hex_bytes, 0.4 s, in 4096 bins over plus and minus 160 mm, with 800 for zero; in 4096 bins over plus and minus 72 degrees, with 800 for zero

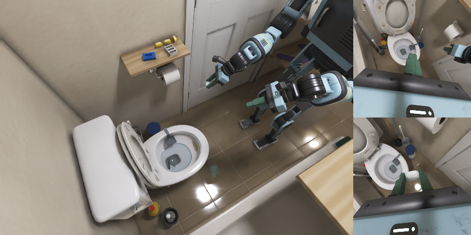R 167 741 642, -57 82 5, 9 1 100, 35. L 297 606 406, -77 64 7, 9 0 100, 0. Base. Camera 1505, -1 87 50, 100 1 0

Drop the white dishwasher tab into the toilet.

800800800800800800B7C800800800800800800FFFA1C788867
